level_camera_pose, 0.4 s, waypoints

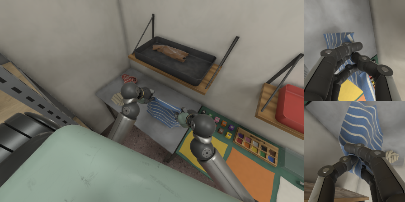R 161 539 290, -5 80 60, -85 28 -45, 0, tips 0 -3 143, 23 -9 142, 0 12 150, -23 -5 144. L -14 538 416, 33 80 50, 74 -55 39, 0, tips 0 3 141, 23 5 142, 0 -10 150, -23 10 142. Base. Head 23 54. Camera 814, 0 81 58, 100 0 0
R540635322495580560415528455000t500500500i500500500m500500500r500500500 L496634354533580550574445539000t500500500i500500500m500500500r500500500 B500500500 E500500

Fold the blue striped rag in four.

R534641314490587548415517450000t500517490i500499500m500479491r500496498 L490640346530587539576453545000t500489493m500519492 E499499
